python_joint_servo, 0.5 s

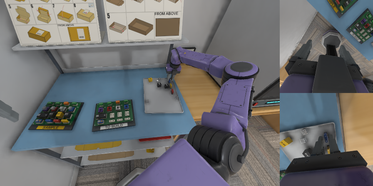R joints 136 74 28 75 79 85 4, 493 -598 44, 8 -5 -100, -57 -82 -1, 22. L joints 153 43 54 100 -8 -118 84, 441 210 309, 0 0 -100, 0 -100 0, 94. Torso joints 656. Base. Head -35 48. Camera 114 -46 571, 55 -39 -74, -58 -82 0
right.servo_j([2.372, 1.283, 0.484, 1.313, 1.384, 1.484, 0.067])
right.gripper.move(0.022)
left.servo_j([2.662, 0.755, 0.937, 1.751, -0.137, -2.051, 1.471])
left.gripper.move(0.094)
torso.move(0.656)
base.move(0.000, 0.000, 0.000)
head.move(-0.616, 0.835)

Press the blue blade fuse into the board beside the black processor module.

right.servo_j([2.230, 1.189, 0.514, 1.182, 1.525, 1.512, -0.028])
